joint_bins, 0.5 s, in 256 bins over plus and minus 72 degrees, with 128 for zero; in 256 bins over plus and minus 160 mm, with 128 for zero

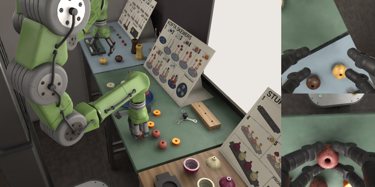R joints -25 -30 30 93 143 113 82, 317 -88 22, 0 0 -100, 8 100 0, 10, tips 19 -13 145, 18 13 146, -18 12 145, -18 -13 146. L joints 43 -19 57 66 132 131 55, 359 458 129, 0 0 -100, -82 57 0, 55, tips 18 36 146, 18 -36 147, -18 -36 147, -18 36 146. Torso joints 845. Base. Camera 11 -794 795, 33 73 -59, 91 -42 -1

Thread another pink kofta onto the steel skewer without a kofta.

123 125 141 133 115 151 120 0 128 128 128 128 128 128 128 128 128 128 128 128 128 128 128 128 128 128 128 111 128 128 128 128 128 128 128 128 128 128 128 128 128 128 128 128
